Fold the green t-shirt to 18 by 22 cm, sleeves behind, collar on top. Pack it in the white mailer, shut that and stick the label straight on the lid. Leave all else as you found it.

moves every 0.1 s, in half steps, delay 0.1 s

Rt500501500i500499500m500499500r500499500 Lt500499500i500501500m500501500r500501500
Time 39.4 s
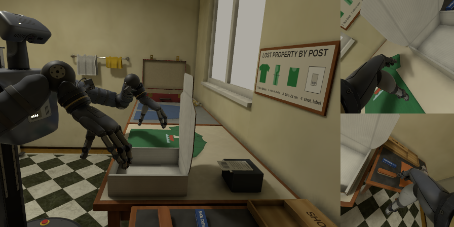C513 R464561380500600500598500482096t515488623i521606624m504606625r487607622l472604602e385555343 L482575503500600500402500518096t515512623i521394624m504394625r487393622l472396602e431562575

R499502505t500504501i500498501l500499500 L499500498t500497501i500502501l500501500
R497504511t500512503i500493502m500494500r500496500l500497502 L495500496t500488503i500507502m500506500r500504500l500503502
R494508520t500502501i500498501m500496500 L490500492t500498501i500503501m500504500
R490510527t500499500i500499500m500499500r500499500l500501500 L487500489t500499500m500501500r500501500l500499500
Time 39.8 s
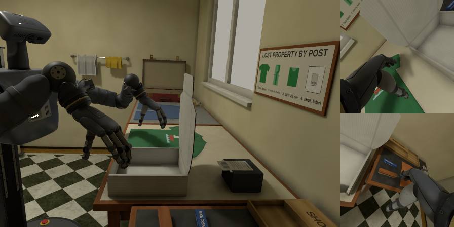C513 R463562382500600500598500482091t515495625i521601626m504603625r488604622l472603603e385555343 L482575503500600500402500518092t515505625i521399626m504398625r488396622l472397603e431562575

R488514535t500498500i500499500m500499500r500496500l500497502 L485500486i500499500m500501500r500505500l500503502
R487516541t500511502i500494501m500497500r500494500l500495503 L482500483t500489502i500506501m500504500r500507500l500505503
R486518543t500503500i500496500m500496500r500497500l500497502 L480500482t500496500i500504500r500503500l500503502
R487518545t500502499i500496499m500494500r500495500l501496502 L480500482t500497499i500503499m500506500r500505500l501504502
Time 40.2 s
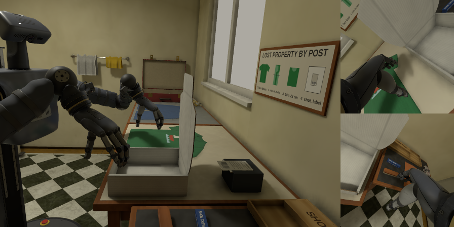C513 R461565390500600500598500482085t515498626i521597626m504600625r488598622l472598606e387557344 L478575499500600500402500518085t515501626i521403626m504401625r488402622l472402606e432563573

R486518543t500504499m500495500r500495500l501496502 L480500482i500506499m500505500r500505500l500504502
R486518546t500503499i500496500m500494500r500495500 L480500482t500497499i500504499m500506500r500505500
R487518545t500505500i500494500m500495500r500495500l500496501 L481502484t500495500i500505500m500505500r500505500l500504502
R486518543t500504500i500493500m500494500r500494500l500496502 L482502483t500493500i500505500m500506500r500506500l500505502
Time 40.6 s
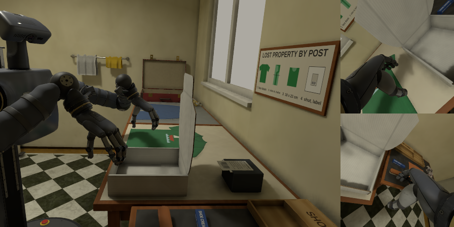C513 R458569400500600500598500482076t515502624i521593625m504593625r488593622l473594607e391560347 L474575496500600500402500518076t515499624i521408625m504407625r488407622l472406607e434564571

R486516543t500505500m500490500r500495500l500492501e516504511 L481500481t500494500i500506500m500505500l501505502
R487516545t500505500i500495500m500494500r500495500l500492501e517490509 L480500482t500494500i500506500m500506500r500505500l500506501e510492489
R487516541t500509500i500494500m500495500r500495500l500494500e517490509 L481500484t500495500i500505500m500505500r500505500l500504500e509486495
R488516538t500505500m500495500r500495500l500496500e515494510 L485500486t500495500i500505500m500505500r500505500l500503500e508484498
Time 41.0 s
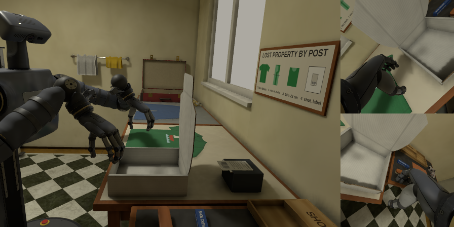C513 R455573409500600500598500482062t515508625i521586625m504584625r488586622l473584609e395560350 L469575492500600500402500518062t515492624i521415625m504414625r488414622l473414610e436564568

R490512530t500504500i500495500m500495500r500495500l500497500e514494508 L487500487t500495500i500505500m500505500r500505500l500504500e506486499
R494508520t500503500i500495500m500495500r500495500 L490500492t500496500i500505500m500505500r500505500l500505500e505488497
R496504512t500504500r500496500 L494500494t500497500i500502500m500501500e503492501
Rt500507500i500496500m500498500l500499500 Lt500486498i500507499m500503499e501494502
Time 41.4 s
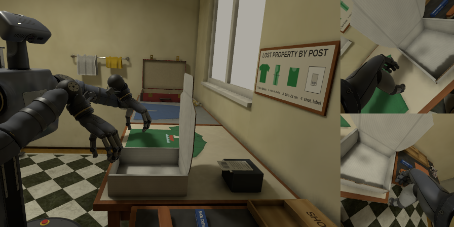C513 R453575415500600500598500482050t515514625i521579625m504578625r488580622l473581609e398559352 L467575489500600500402500518050t515486624i521421625m504420625r488421622l472419609e437561567

Rt501518497i500491499m500495499 Lt500498500i500501500m500502500
Rt500499500i500501500m500501500 Lt500492500i500505500m500504500
Rt500495500i500503500m500502500 Lt500505501i500497501m500500501
B500500502
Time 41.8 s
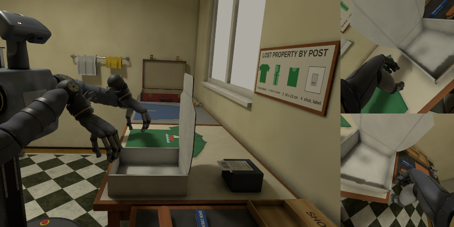C513 R453575415500600500598500482039t515522624i521575625m504576625r488578622l473580609e398559352 L467575489500600500402500518039t515479624i521426625m504423625r488422622l472420609e437560567

Li500497500m500499500 B500500506
B500500512
Rt500499500 B500500519
Lt500501500 B500500526
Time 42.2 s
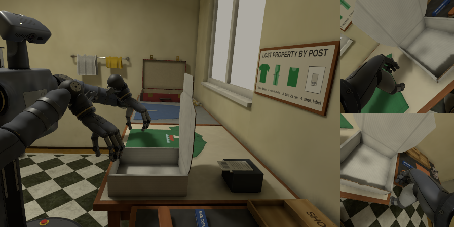C513 R455575418500600500599500484046t515516624i521578625m504578625r488578622l473580609e400559353 L466575492500600500401500516046t515483624i521423625m504422625r488422622l472420609e436560569

R501500502 L499500503 B500500532
B500500537
B500500542
B500500547
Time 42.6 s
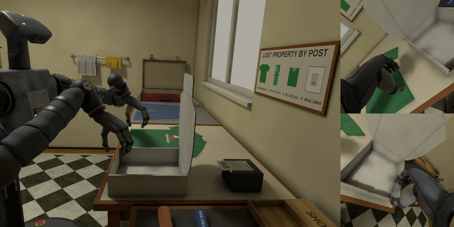C513 R461575432500600500600500496047t515516624i521578625m504578625r488578622l473580609e415559362 L463575507500600500400500504047t515484624i521422625m504422625r488422622l472420609e423560580

R499500503 L498500501 B500500552
B500500557
B500500562
R500498500 B500500566
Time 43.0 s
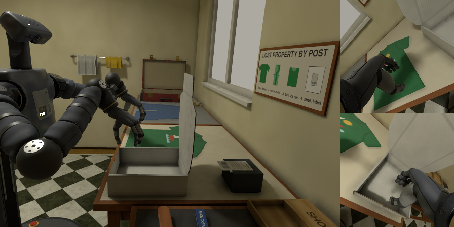C513 R466575453500600500599500513047t515516624i521578625m504578625r488578622l473580609e433559376 L456575527500600500401500487047t515484624i521422625m504422625r488422622l472420609e403560593

B500500569
B500500573
B500500576
L498500501500498500500 B500500579
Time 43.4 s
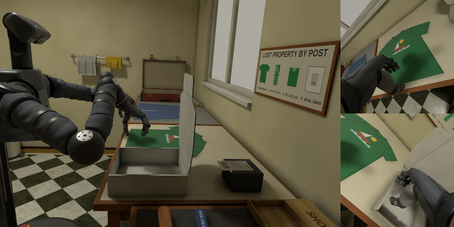C513 R467575481500600500594500535047t515516624i521578625m504578625r488578622l473580609e452559398 L441575551500600500406500465047t515484624i521422625m504422625r488422622l472420609e376560603

R498500501 B500500581
B500500582
B500500583
R500500500 B500500585
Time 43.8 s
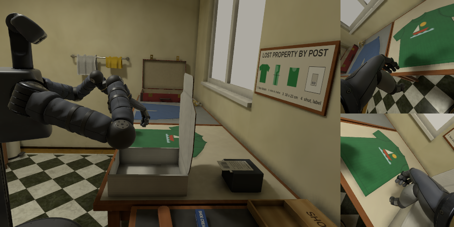C513 R463575508500600500584500554047t515516624i521578625m504578625r488578622l473580609e465559420 L422575571500600500416500445047t515484624i521422625m504422625r488422622l472420609e351560607

B500500586
B500500585
B500500584
L500498500 B500500584
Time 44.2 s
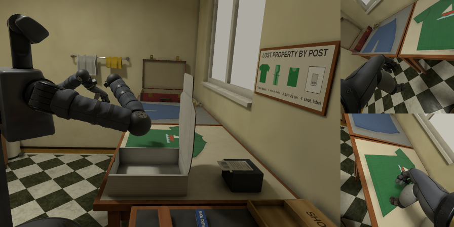C513 R450575538500600500567500574047t515516624i521578625m504578625r488578622l473580609e474559454 L394575588500600500433500425047t515484624i521422625m504422625r488422622l472420609e317560605

B500500582
B500500580
B500500578
B500500575
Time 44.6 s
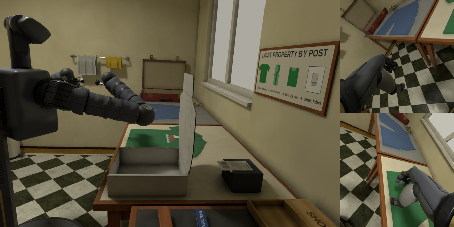C513 R428575565500600500544500590047t515516624i521578625m504578625r488578622l473580609e474559495 L361575598500600500456500410047t515484624i521422625m504422625r488422622l472420609e278560591

B500500571
B500500568
B500500564
B500500560
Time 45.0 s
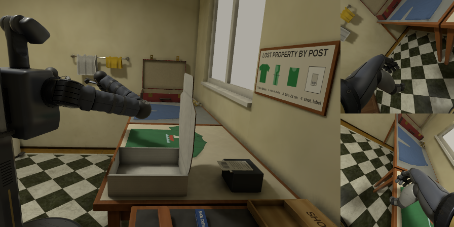C513 R410575580500600500527500596047t515516624i521578625m504578625r488578622l473580609e469559516 L337575599500600500474500403047t515484624i521422625m504422625r488422622l472420609e260560579

B500500555
L502500499 B500500550
R502500499 B500500545
B500500540
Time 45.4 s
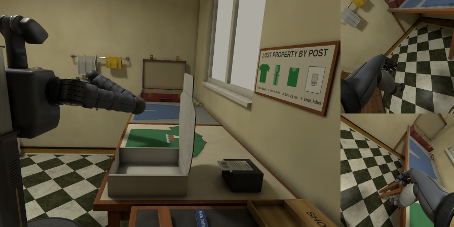C513 R392575589500600500511500599047t515516624i521578625m504578625r488578622l473580609e460559537 L317575597500600500490500401047t515484624i521422625m504422625r488422622l472420609e243560563

B500500534
B500500528
R502500499 L503500501500502500500 B500500522
B500500516
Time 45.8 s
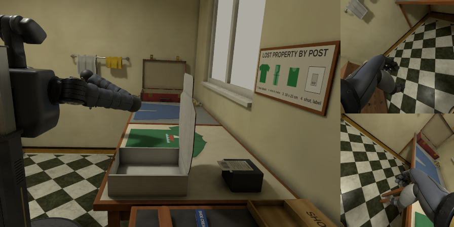C513 R379575594500600500500500600047t515516624i521578625m504578625r488578622l473580609e451559551 L304575594500600500500500400047t515484624i521422625m504422625r488422622l472420609e233560551

R502498499 B500500510
hold
R502500499
hold
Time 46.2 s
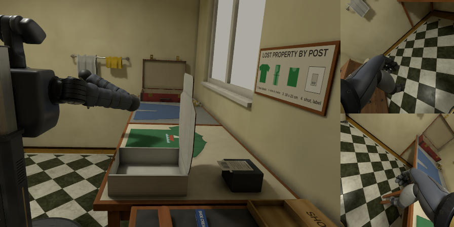C513 R377575594500600500498500600047t515516624i521578625m504578625r488578622l473580609e450559553 L302575593500600500502500400047t515484624i521422625m504422625r488422622l472420609e231560549

hold
hold
hold
B506500500
B517500500
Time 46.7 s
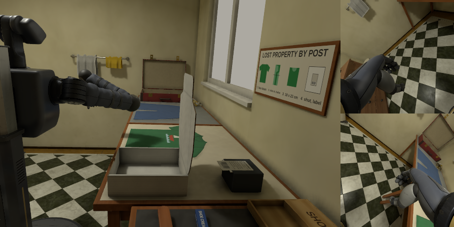C513 R377575594500600500498500600047t515516624i521578625m504578625r488578622l473580609e450559553 L302575593500600500501500400047t515484624i521422625m504422625r488422622l472420609e231560550

B529500500
B539500500
B548500499
B556500499
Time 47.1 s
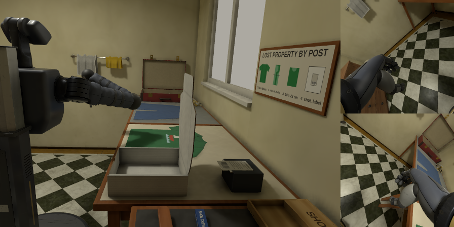C513 R377575608500600500498500600047t515516624i521578625m504578625r488578622l473580609e450559564 L302575607500600500501500400047t515484624i521422625m504422625r488422622l472420609e231560560

B561500499
B564500499
B565500499
B564500499
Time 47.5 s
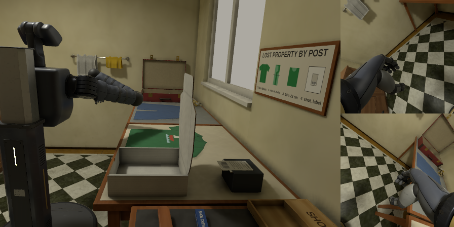C513 R377575635500600500499500600047t515516624i521578625m504578625r488578622l473580609e450559589 L302575634500600500501500400047t515484624i521422625m504422625r488422622l472420609e231560586

B560500499
B554500499
B546500499
B537500500
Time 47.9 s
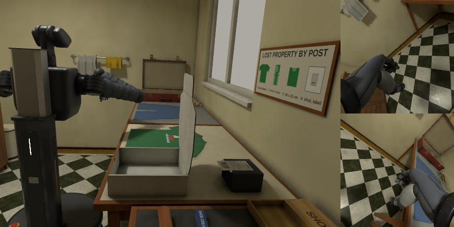C513 R377575661500600500499500600047t515516624i521578625m504578625r488578622l473580609e450559616 L302575660500600500501500400047t515484624i521422625m504422625r488422622l472420609e231560613

B526500500
B514500500
B504500499
B500500495
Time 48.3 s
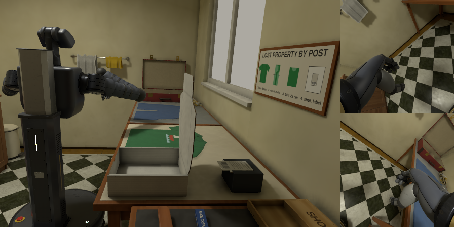C513 R377575670500600500499500600047t515516624i521578625m504578625r488578622l473580609e450559628 L302575670500600499501499400047t515484624i521422625m504422625r488422622l472420609e231560625

B499500488
B500500480
B500500473
R502500499 L503500501 B500500467
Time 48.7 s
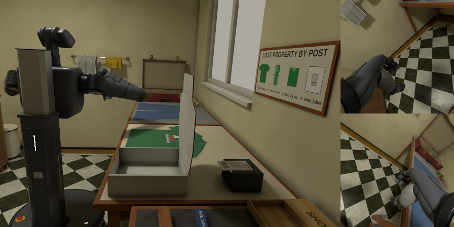C513 R384575668500600500505500600047t515516624i521578625m504578625r488578622l473580609e454559621 L309575671500600500495500400047t515484624i521422625m504422625r488422622l472420609e235560631

B500500462
B500500456
R503500501 B500500450
B500500444
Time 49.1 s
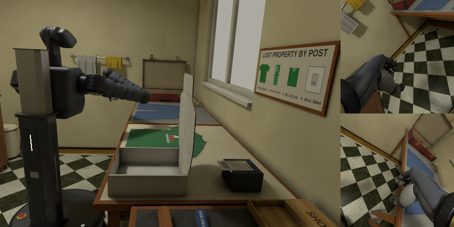C513 R397575662500600500516500599047t515516624i521578625m504578625r488578622l473580609e460559611 L323575674500600500484500401047t515484624i521422625m504422625r488422622l472420609e243560641

B500500439
L502500499 B500500435
B500500431
B500500428
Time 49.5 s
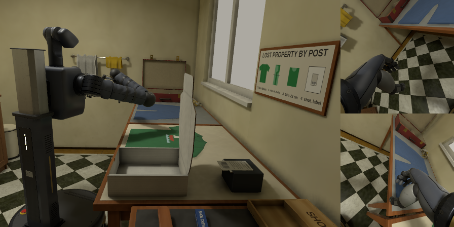C513 R420575647500600500537500593047t515516624i521578625m504578625r488578622l473580609e471559581 L350575675500600500463500407047t515484624i521422625m504422625r488422622l472420609e268560661

B500500424
R501500497 B500500421
B500500419
L502498499 B500500418
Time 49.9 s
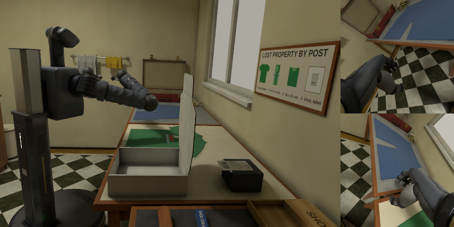C513 R441575626500600500558500582047t515516624i521578625m504578625r488578622l473580609e475559549 L380575669500600500442500418047t515484624i521422625m504422625r488422622l472420609e296560675

B500500417
B500500416
B500500415
B500500416
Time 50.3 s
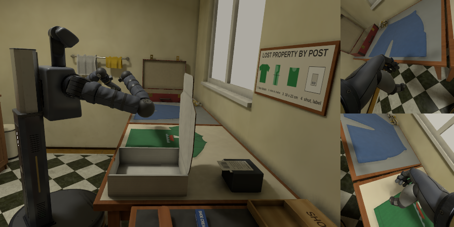C513 R455575602500600500574500567047t515516624i521578625m504578625r488578622l473580609e472559523 L405575658500600500426500433047t515484624i521422625m504422625r488422622l472420609e321560681

B500500417
B500500419
B500500421
B500500425
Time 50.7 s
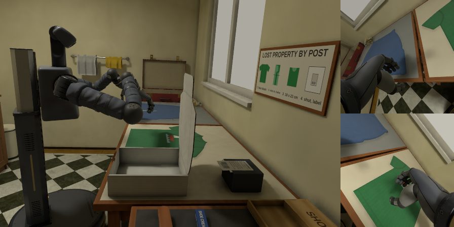C513 R465575571500600500589500546047t515516624i521578625m504578625r488578622l473580609e462559491 L430575638500600500411500454047t515484624i521422625m504422625r488422622l472420609e355560682

B500500428
L498500501 B500500431
B500500435
B500500440
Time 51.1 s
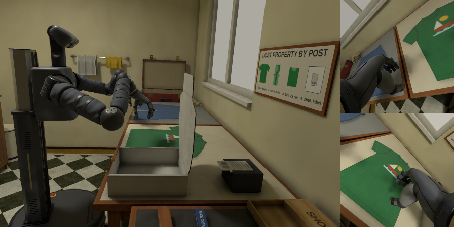C513 R466575544500600500597500526047t515516624i521578625m504578625r488578622l473580609e446559466 L447575617500600500403500474047t515484624i521422625m504422625r488422622l472420609e384560676

B500500446
R499500503 L498500501 B500500451
B500500457
B500500462
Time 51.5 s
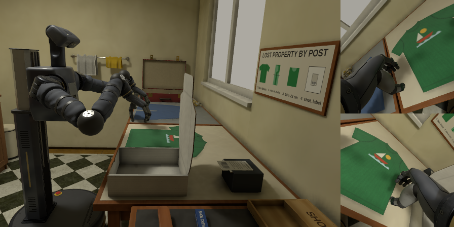C513 R463575522500600500600500509047t515516624i521578625m504578625r488578622l473580609e427559447 L457575597500600500400500491047t515484624i521422625m504422625r488422622l472420609e408560665

B500500469
B500500475
R501498502 L499500503 B500500482
B500500488
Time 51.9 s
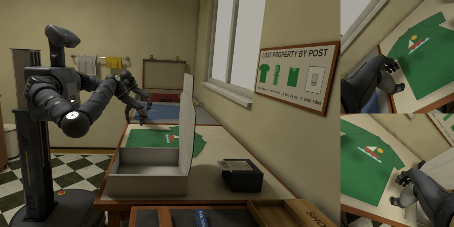C513 R461575513500600500600500501047t515516624i521578625m504578625r488578622l473580609e420559441 L461575588500600500400500499047t515484624i521422625m504422625r488422622l472420609e416560660

R499500503 L499500503
hold
hold
hold
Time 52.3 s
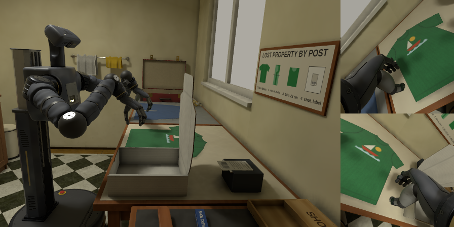C513 R461575512500600500600500500047t515516624i521578625m504578625r488578622l473580609e418559440 L461575587500600500400500500047t515484624i521422625m504422625r488422622l472420609e418560659

hold
R498506501 L497506502
R496514505500498500500t500501500r500499500 L490514503500498500500t500499500r500501500l500501500
R494522509500496500500m500499500 L487522506500496500500
R494530509500496500500m499500500l500499500 L484528508500494500500
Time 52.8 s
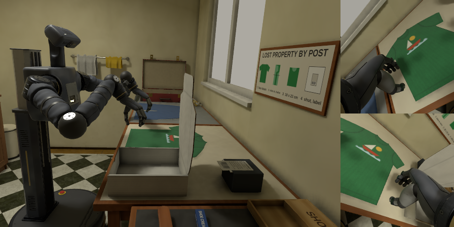C513 R460577512500600500600500501047t515516624i521578625m504578625r488578622l473580609e418560440 L460577587500600500400500500047t515484624i521422625m504422625r488422622l472420609e417561659

R492536510500494500500t500505500i500498500m500499500 L482536509500494500500i500501500m500501500
R491542512500494500500t500501500m500498500r500499500l500499500 L480542510500496500500t500499500r500501500l500501500
R493544511500496500500t500506500i500497500l500499500 L481544507500496500500t500494500i500503500
R493544511500496500500t500499500i500499500r500499500l500499500 L482544509500496500500t500499500i501500500r500501500l500501500
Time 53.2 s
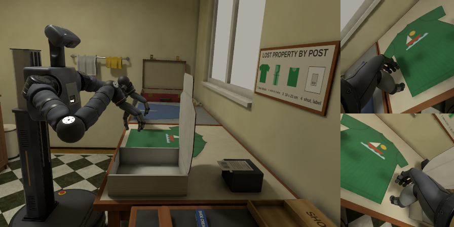C513 R459586515500600500600500505042t515519624i521576625m504576625r488577622l473579609e415566440 L456586589500600500400500495045t515483624i521423625m504423625r488423622l472421609e412566663

R494544509500496500500 L485544507500496500500t500495500i500503500m500502500
R492544507m500499500r500499500l500499500 L488546507t500501500i500501500r500501500l500501500
R494546506t500499500 L488546507
R496546505 L490544506
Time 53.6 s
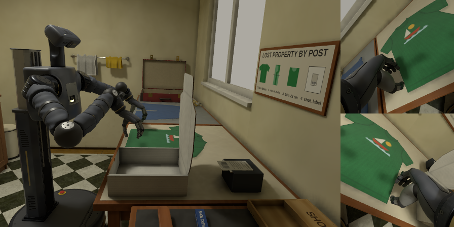C513 R457594517500600500600500507042t515518624i521575625m504576625r488576622l473578609e413569440 L453594591500600500400500493039t515479624i521426625m504425625r488423622l472422609e408569664

R496542505 L493542504
R498536504 L495538503t500501500
R499528503 L497528502
R498518501 L498518501
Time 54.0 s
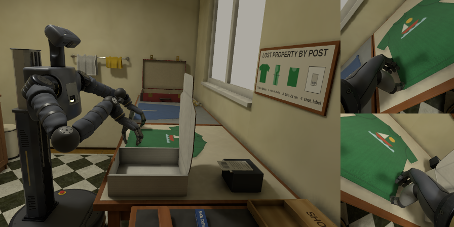C513 R457603518500600500600500507042t515518624i521575625m504575625r488576622l473578609e410574440 L451603592500600500400500493041t515481624i521426625m504425625r488424622l472422609e403572666

R498508501 L498508501
hold
R500500500 L500500500
hold
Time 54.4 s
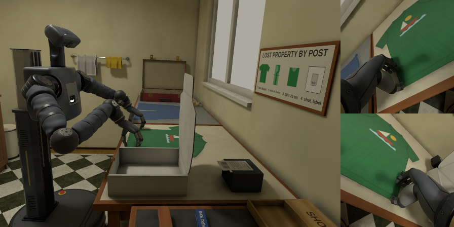C513 R456606518500600500600500507042t515518624i521575625m504575625r488576622l473578609e410575440 L451606592500600500400500493041t515482624i521426625m504425625r488424622l472422609e402573667

hold
R500502500 L500502500
R500506500
R500506500 L500502500
R500506500 L500502500
R500506500 L500504500
